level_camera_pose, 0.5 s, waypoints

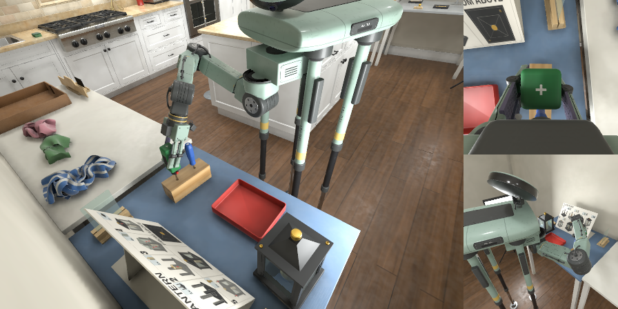R -266 566 634, -33 88 -33, -71 0 70, 42. Base. Camera 1505, -5 66 75, 100 7 0
R434641408467588467429500570042 B500500500

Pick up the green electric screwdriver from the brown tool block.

R434624408467588467429500570032
